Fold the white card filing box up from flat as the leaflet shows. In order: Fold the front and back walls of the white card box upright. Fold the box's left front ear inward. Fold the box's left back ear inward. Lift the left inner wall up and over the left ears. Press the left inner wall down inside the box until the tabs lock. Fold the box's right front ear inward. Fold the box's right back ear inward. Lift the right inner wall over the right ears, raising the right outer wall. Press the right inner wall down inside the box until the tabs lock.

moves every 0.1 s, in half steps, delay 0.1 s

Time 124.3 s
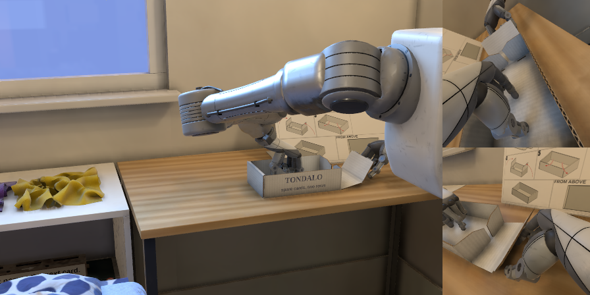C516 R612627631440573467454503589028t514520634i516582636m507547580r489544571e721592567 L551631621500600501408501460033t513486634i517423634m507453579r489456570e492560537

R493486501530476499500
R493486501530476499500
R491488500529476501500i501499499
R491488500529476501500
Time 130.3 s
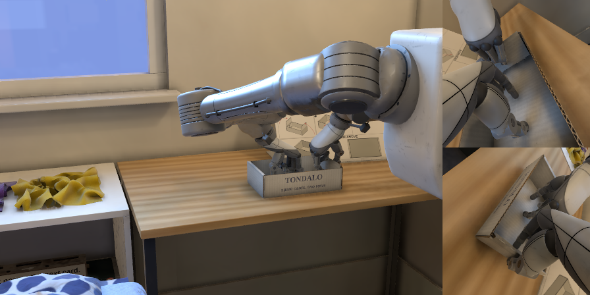C516 R585624630521591537405528486006t516536632i517570635m507547574r489545566e682571597 L551631621501600501408501460032t513485633i517422635m507453579r489456570e492560537

R513500506490490533500t499508498i502482494r500500499
R513502506489488535500t499509498i503481494m500501499
R512504508489488535500t499510497i503480494
R511504505489488535500t499511497i504480493
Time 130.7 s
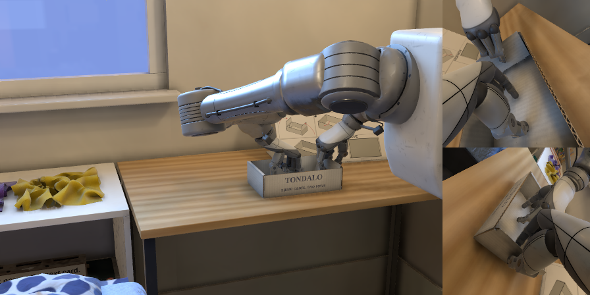C516 R585624630498595532403506477003t517538633i517567634m507547574r489545565e691574594 L551631621501600501408501461032t513485633i517422635m507453579r489456570e492560537

R511508505489488535500t499512496i504478492m500500499
R511510505490490533500t499513496i504477491r500500499
R507514504493494523500t499514495i504476490
R504516504496496513500t499514495i504475489
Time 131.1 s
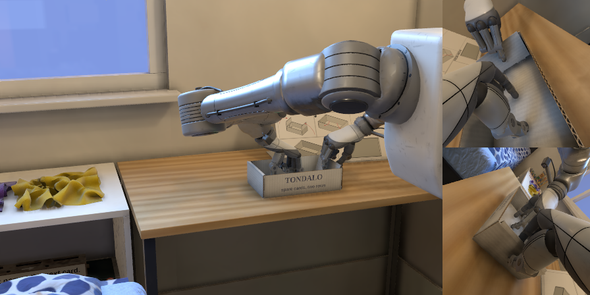C516 R586624631473593524406481471001t517539632i518566635m507548572r489545565e699577590 L551631621501600501408501461032t513486633i517422635m507453579r489456570e492560537

R504522502t499515495i502474489m500500499
R502530501499498502500t499516495i497474488r500501499
R502534501t501520492i497477489
R501538503t502522491i503476489
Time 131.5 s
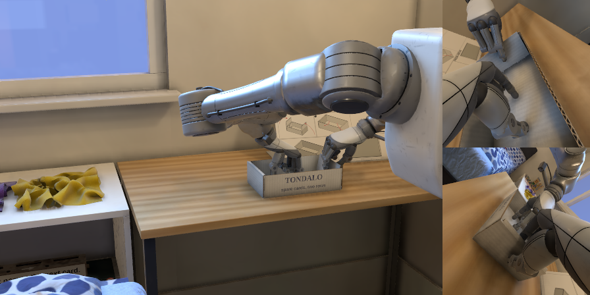C516 R586625631468592523408476469001t517539632i518564634m507549570r489545564e700579589 L551631621500600501408501461032t513486634i517422635m507453579r489456570e493560537

R499540502t502523490i505476489m500499501r500500499
R496542500t502524490i505475489
R494544499499502497500t502524490i504474488m500498501
R494544499499502493500t502526489i505475488
